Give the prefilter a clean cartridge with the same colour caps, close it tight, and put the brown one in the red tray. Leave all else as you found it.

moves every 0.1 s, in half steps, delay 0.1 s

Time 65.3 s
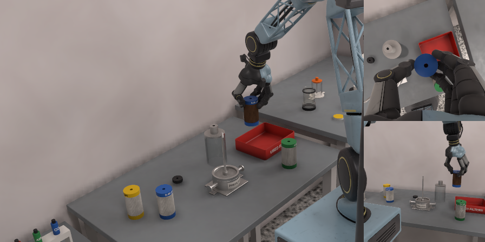C525 R544678671487592537594500533048t500467676i530526678m500538678r470523677e593551558

R553560578502514500500
R545570568504512501500
R537578557504512501500
R522586531502508498500
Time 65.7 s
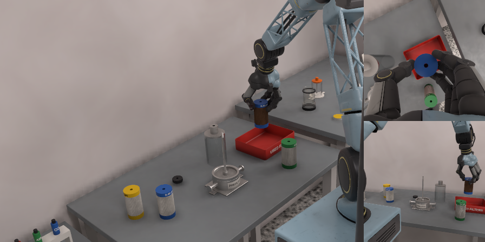C525 R555690687490592538597500524048t500467676i530526678m500538678r470523677e594559573

R506582511
R498574498t500513496r500497499
R498560498
R500544498
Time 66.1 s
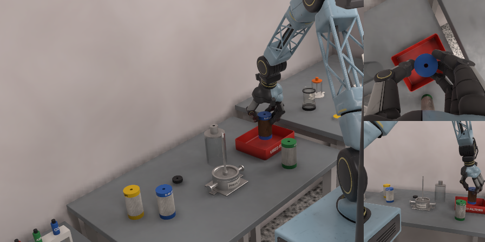C525 R558707691492592539598500521048t500467676i530526678m500538678r470523677e591567583

R498530498e497514516
R498514498
R500504500
hold
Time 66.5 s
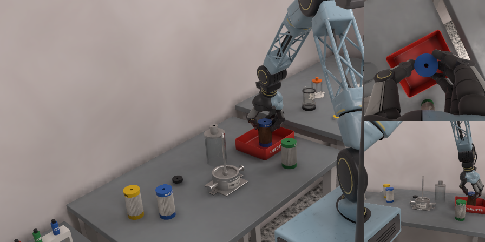C525 R558713691492591540598500521047t500468676i530526678m500539678r470524677e589569586

hold
hold
Rt500506499i500496499m500495499r500498500
Rt500500501i500499500m500499500r500499500
Rt500499500i500501500m500501500r500501500
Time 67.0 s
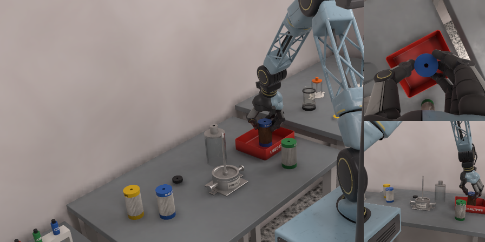C525 R558713691492591540598500521048t500468676i530526678m500539678r470524677e589569586

hold
Rt500500499i500501500m500501500r500502500
Rt500499500i500501500m500501500r500502500
Rt500495500i500506500m500505500r500506500
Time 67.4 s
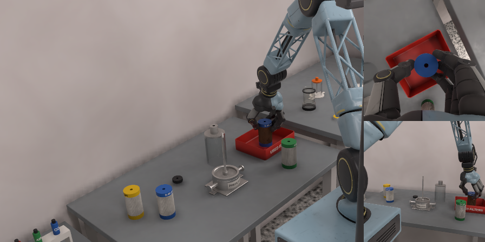C525 R558714691492591540598500521051t500466676i530528678m500540678r470525677e589570586

R500496500t500491500i500514500m500508500r500513501
R500480500t500489500i500515500m500510500r500517501
R500458500t500488500i500514500m500511500r500516501
R500430500t500488500i500512500m500512500r500514500
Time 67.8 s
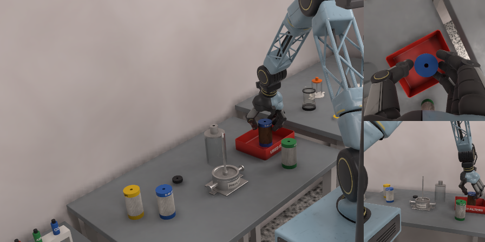C525 R558712691492592540598500521065t500459676i530539678m500547678r470536678e590569585

R498412498500498500500t500491500m500508500r500510500
R492400490500494500500m500504500
R480396479498490500500m500500499e525460446
R463404464498488500500m500498500
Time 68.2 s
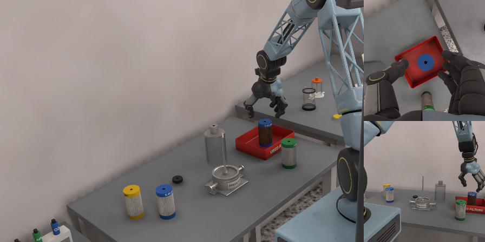C525 R558696690491591540597500522086t500448676i530550678m500558678r470550678e593562577

R450420447496486499500
R434444431496484499500m500497500
R426462424498482500500m500497500
R423478419498482500500m500497500
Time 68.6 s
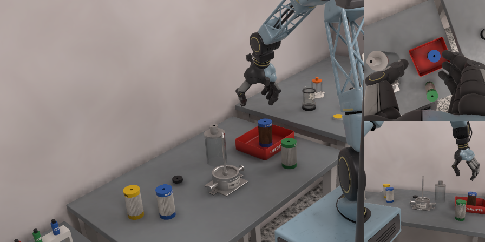C525 R548680680488592538595499531085t500447676i530551678m500556678r470551678e594554565

R423486417498484500500m500497500e490478457
R423488417498484502500
R421490416498484502500m500498500
R421490416498482500500
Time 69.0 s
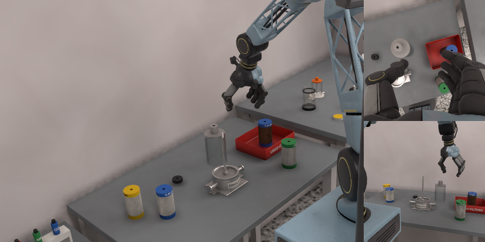C525 R533676664484592536591499542082t500447676i530551678m500552678r470551678e591550555

R421490416498482500500
R423488417498484502500
R423488417498484502500
R421488418498484500500
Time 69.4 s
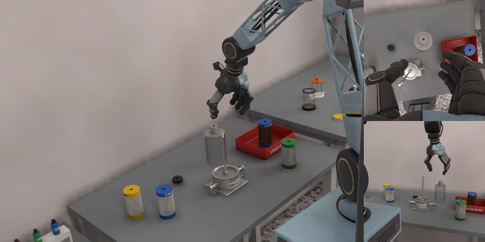C525 R517674646480592533585499553081t500447676i530551678m500552678r470551678e587546547

R421490416498484500500e491494476
R421490416498484502500
R423490417500482502500
R421490416500482502500
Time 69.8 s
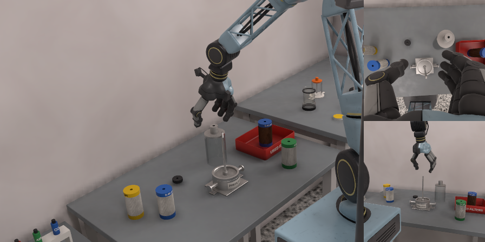C525 R501672630477593530579500561081t500447676i530551678m500552678r470551678e585545541

R421490416500484502500
R423488419500484502500
R423490419500484502500
R421498418500482500500
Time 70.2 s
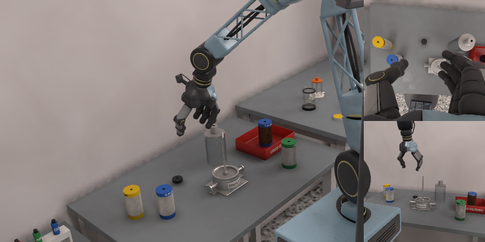C525 R485670613473592527571500570081t500447676i530551678m500552678r470551678e581544536

R423508419500482502500
R427526420502482502500e473508513
R432544425502482502500
R441568437502482502500
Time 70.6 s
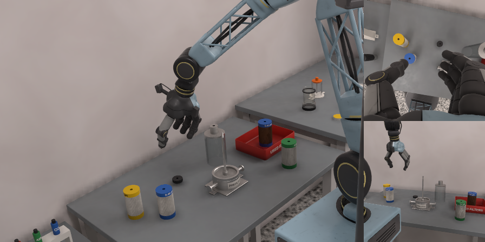C525 R470671596469592525562500578081t500447676i530551678m500552678r470551678e576544535

R451586449502484502500
R470598465502488502500
R482598478500490502500
R494582491500494502500
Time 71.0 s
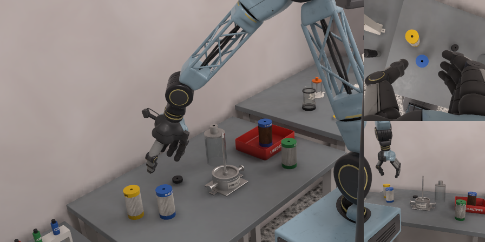C525 R459687585466591522553499585081t500447676i530551678m500552678r470551678e565549541

R499558496500496502500
R500528498
hold
hold
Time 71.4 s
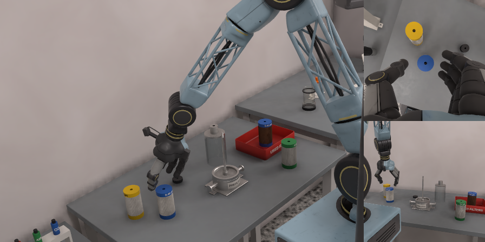C525 R458700584464591521550500586081t500447676i530551678m500552678r470551678e557552545

hold
hold
R502516500t500504500i500497500m500497500r500497500
R502534500t500507500i500493500m500493500r500493500
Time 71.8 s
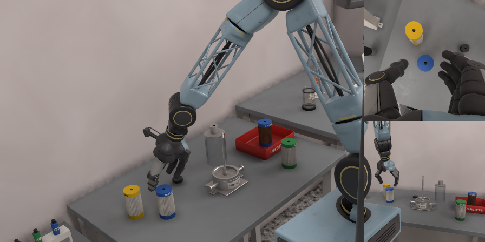C525 R458700584464591521550500586081t500447676i530551678m500552678r470551678e557552545

R500552500t500510500i500490500m500490500r500490500
R500558500t500511500i500489500m500489500r500489500
R502554498502500500500t500512500i500489500m500488500r500489500
R502540500t500512500i500488500m500488500r500488500
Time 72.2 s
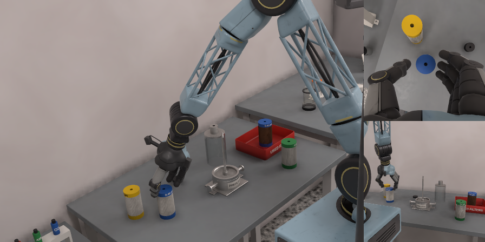C525 R458709584464591520550501586063t500455676i530542678m500542678r470542679e550555545

R502520500t500512500i500488500m500488500r500488500
Rt500504500i500488500m500500499r500488500
R502502500500500498500t500502499i500500499m500498499r500499499
Rt500506498i500501499m500494499r500501499
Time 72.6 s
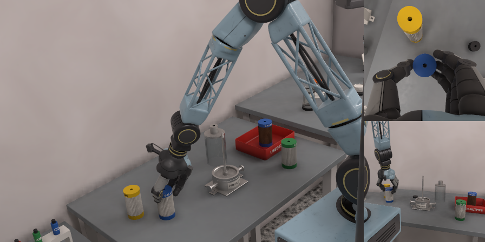C525 R459714584464591521550500587048t500464677i530528679m500535679r470528679e545557543

Rt500510497i500500498m500491498r500500498
Rt500511497i500497499m500490498r500497499
Rt500511497i500497499m500489498
hold
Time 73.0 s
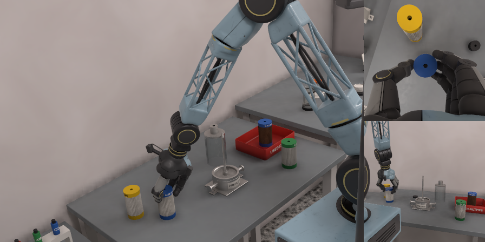C525 R459714584465591521550500587047t500466675i530527677m500536678r470527677e544557543

Rt500510498i500498500m500488498r500498500
hold
Rm500487498
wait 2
R500482500e522494511
R500462500
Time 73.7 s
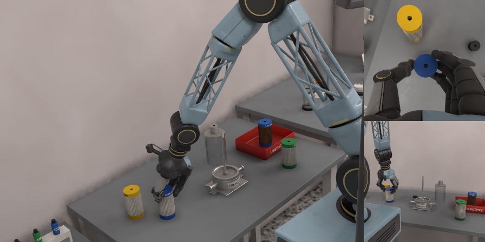C525 R459714584465591521550500587046t500467675i530525677m500537679r470525677e544557543

R500440502
R502430500500502500500
R507412506500506500500
R516396511498508500500
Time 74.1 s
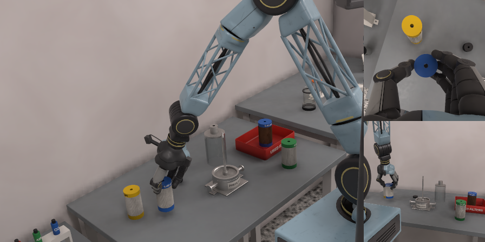C525 R459704584465591522551499586046t500467675i530525677m500537679r470525677e554554544

R528388522498510500500
R541394531498512500500e584468470
R555404542498516500500
R567416551498516500500
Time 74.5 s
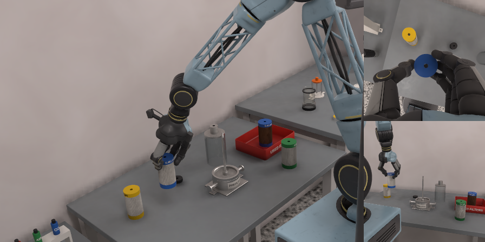C525 R464683588466591524557499582046t500467675i530525677m500537679r470525677e570547539

R578430559498516500500
R585442562500518500500
R589452565500518500500
R591456566500518500500
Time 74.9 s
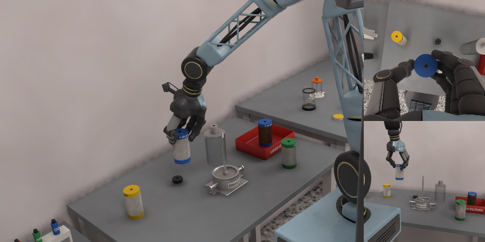C525 R479668599469591527566500575046t500467675i530525677m500537679r470525677e582542529

R590458568500518498500
R590458568500518498500
R589462565500518500500
R584468560502518500500
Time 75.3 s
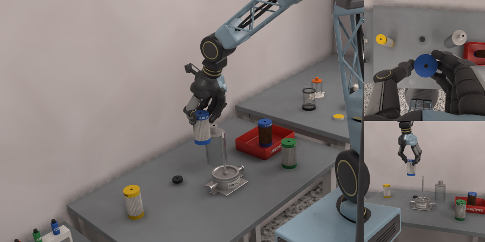C525 R497660612473591530574500567046t500467675i530525677m500537679r470525677e588540522

R566484546502514500500
R545498532500510498500m500486497
R521506517
hold
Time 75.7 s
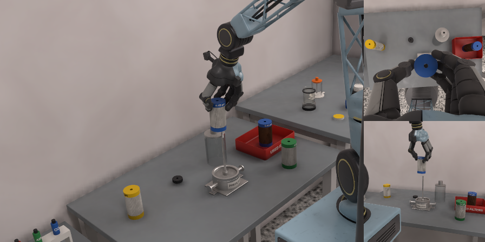C525 R511656622475591533581500559046t500467675i530525677m500537679r470525677e590539519

R500500500502500500500
hold
hold
hold
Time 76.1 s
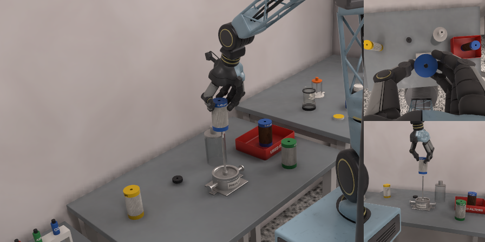C525 R512656623476591534581500559046t500467675i530525677m500537679r470525677e590540519

R500514498500500498500
R500532498501500496500
R500554500
R500564500500500498500
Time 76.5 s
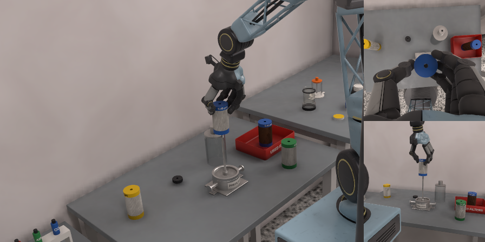C525 R512661623477591534581498559046t500467675i530525677m500537679r470525677e590540521

R500576498
R500582498e490512557
R500578500
R502568500
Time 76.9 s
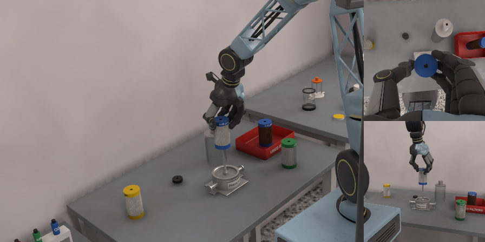C525 R512676623478591534581498559046t500467675i530525677m500537679r470525677e588542530

R500550498
R500540498
R502540500
R500546498
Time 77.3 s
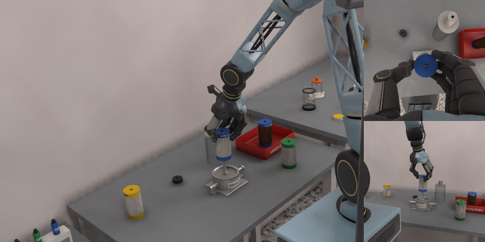C525 R512686623477591534581498559046t500467675i530525677m500537679r470525677e585544538

R500554498
R500556498
R502550500
R502538500
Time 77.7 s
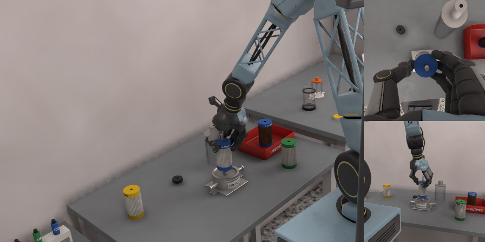C525 R512697623477591534581498559046t500467675i530525677m500537679r470525677e580546544

R500528500
R500524500502500498500
R500516500
hold
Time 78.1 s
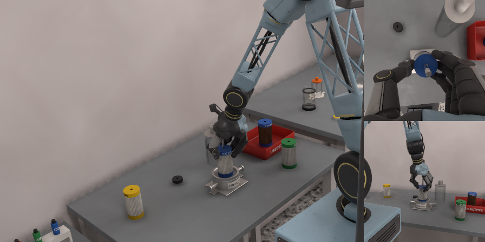C525 R512703623478591534581498559046t500467675i530525677m500537679r470525677e574548547

hold
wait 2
Rt500504500m500493499
Rt500499500i500499500m500499500r500499500
Ri500501500m500501500r500501500
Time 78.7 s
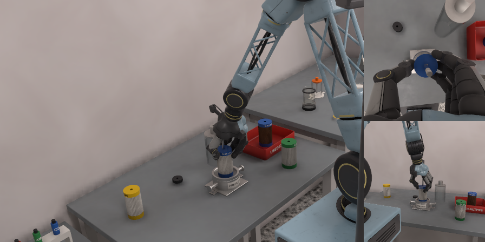C525 R512703623478591535581497559047t500466676i530525677m500537679r470525677e573549547

hold
Rt500499500i500502500m500501500r500502500
Ri500502500m500501500r500502500
Rt500495500i500506500m500505500r500506500
R500496500t500491500i500513501m500507500r500513501
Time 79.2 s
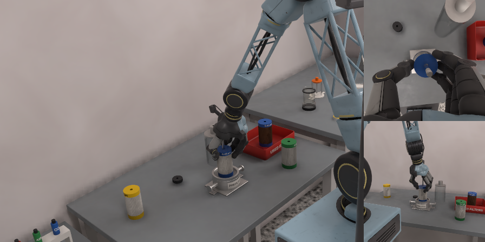C525 R512704623478591535581497559051t500465676i530527677m500539679r470527677e573549547

R500478500t500489500i500516501m500509499r500516501e527494497
R500456500t500488500i500516501m500510499r500516501e542486486
R502430502t500488500i500514500m500511499r500514500e546478465
R500414500t500487500i500512500m500511500r500513500e543476448
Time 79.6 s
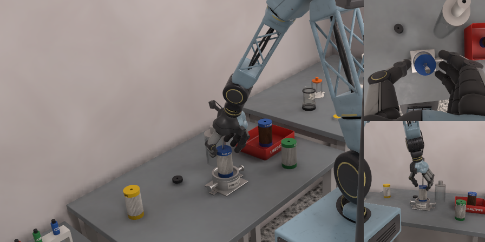C525 R512698623478591535581497558073t500453676i530544678m500550678r470544678e577547546

R498404500t500487500i500512500m500511500r500512500e543476441
R499404504t500487500i500512500m500511500r500512500e538480444
R497422526498502502500t500488500i500512500m500512500r500512500e522490472
R491446553498504502500t500489500i500510500m500510500r500510500
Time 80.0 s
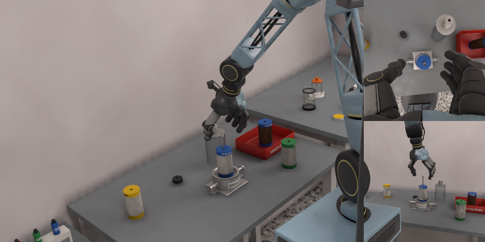C525 R512679623478591535581497558101t500439676i530559678m500563678r470559678e585543535

R488480587500506502500t500494500m500505500
R486506607502508502500m500501500
R487524614502508502500m500499500
R485530613502508502500t500499500m500498500
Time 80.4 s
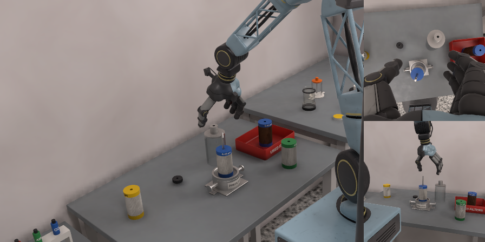C525 R509676641478591535584499555115t500432676i530567678m500570678r470566678e585545542

R488536610502508502500m500498500
R487540602502508502500m500498500e480544586
R491540576504506503500
R494532548504504503500
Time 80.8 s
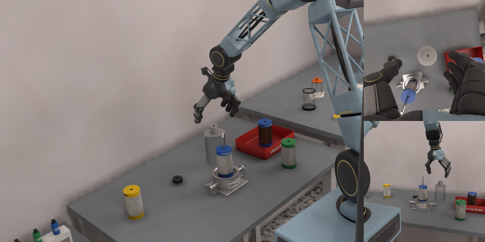C525 R507683662479591536586500550113t500431676i530567678m500568678r470567678e580553560

R496518520
hold
R502502502
hold
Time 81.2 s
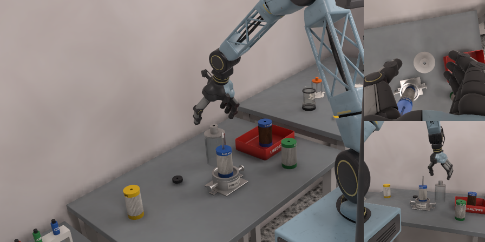C525 R506686666479590537587500549113t500431676i530567678m500568678r470567678e578557566

hold
R500518500t500503500i500497500m500497500r500497500
R500538498t500507500i500494500m500493500r500494500
R500562500t500510500i500491500m500490500r500491500
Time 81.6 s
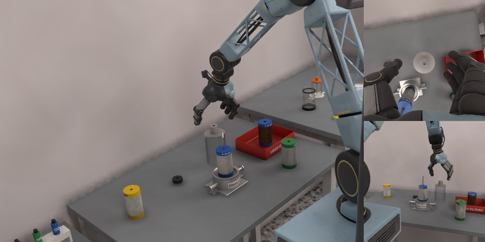C525 R506688666479590538587500549111t500432676i530565678m500566678r470565678e578557566

R500570500t500510500i500489500m500489500r500489500
R502574500i500489500m500489500r500489500
R502572500t500505500i500489500m500489500r500489500
R502562498t500506500i500489500m500489500r500489500
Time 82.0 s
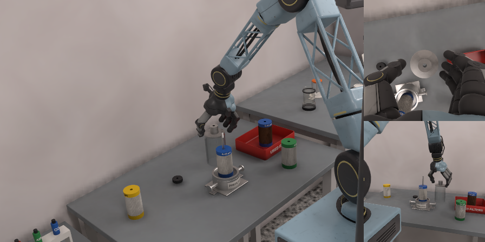C525 R506702666479590537587500549088t500442676i530553678m500553678r470553678e573561572

R502550498t500507500i500488500m500488500r500488500
R500526500t500508500i500490500m500501500r500490500
R498510500t500504500i500495500m500502500r500495500
R500500500500500498500t500501500i500499500m500498500r500499500
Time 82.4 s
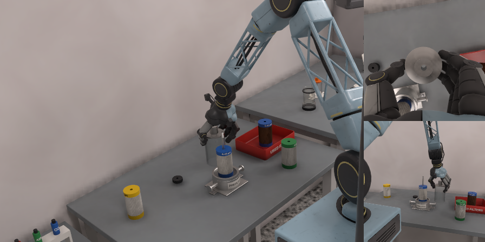C525 R506710666478590538587500549077t500447676i530540678m500548678r470540678e569565576

Rt500506499i500498499m500491499r500497499
R500500500t500512499i500495499r500494499
Rt500513498i500493498m500491499r500493498
Rt500515498i500492499m500489499r500492499
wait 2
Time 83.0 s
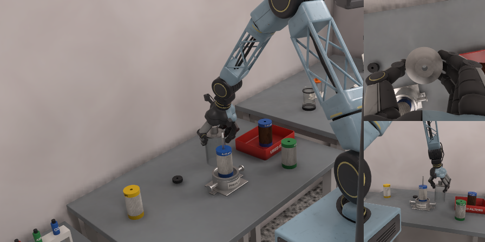C525 R506710666479590538587500549074t500449676i530539678m500547678r470539678e568565576

R500482500e517492497
R500462500e524486491
R502442500
R500428498
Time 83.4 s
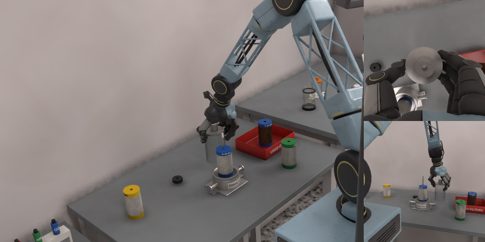C525 R507706666479590538587499549074t500449676i530539678m500547678r470539678e570564575

R499408496500498502500
R502392492
R503384484500496500500
R503384476500496500500
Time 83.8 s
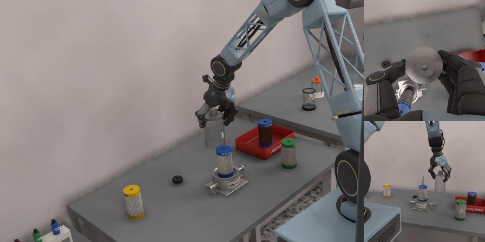C525 R507688665479590538587500550074t500449676i530539678m500547678r470539678e577558568

R503386464500496500500
R508392453500496500500e539460428
R509404435500494500500e537462420
R512416421498494502500
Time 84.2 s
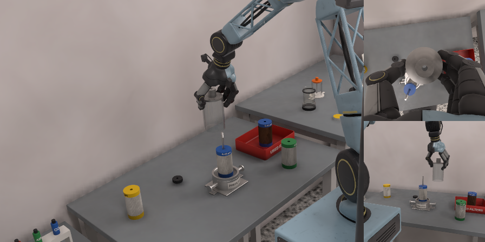C525 R508666657478590537585499552074t500449676i530539678m500547678r470539678e584549554

R513434405498494502500
R513448395500494500500
R514464393500494500500
R513470397498494500500
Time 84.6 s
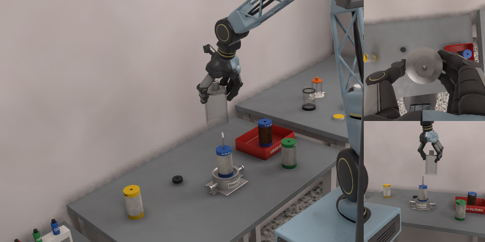C525 R511655638476590537583499556074t500449676i530539678m500547678r470539678e589542534

R513486419498496500500
R509498447
R505504475498498500500
hold
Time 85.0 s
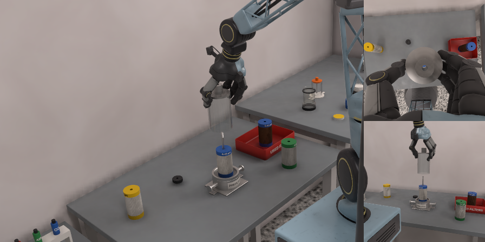C525 R513653624475590536582499558074t500449676i530539678m500547678r470539678e591539517

R502498498
hold
hold
R500514500
R500532500
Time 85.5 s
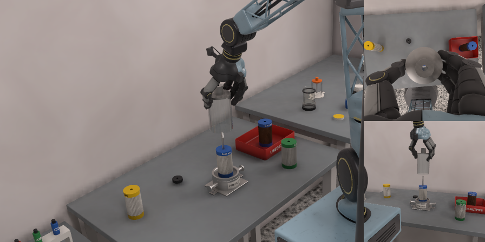C525 R513653623475590535581500558074t500449676i530539678m500547678r470539678e591539516

R500554498
R500564498
R500572498
R500576500
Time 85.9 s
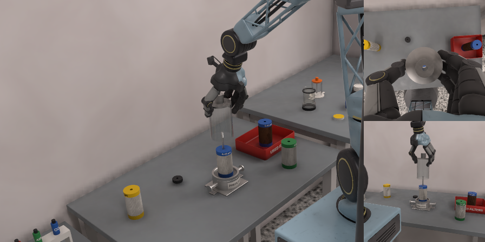C525 R513662623475590535581500558074t500449676i530539678m500547678r470539678e590540522

R502578498
R501578496
R500570498
R500558498
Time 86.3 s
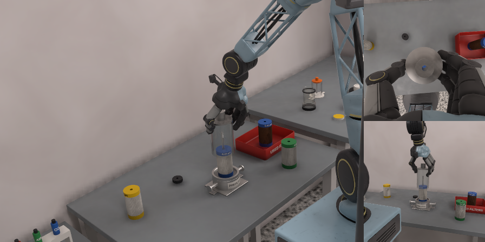C525 R513679623475590535581500558074t500449676i530539678m500547678r470539678e588542532

R502544498
R502534498
R500532500e487508524
R500534498e485510525
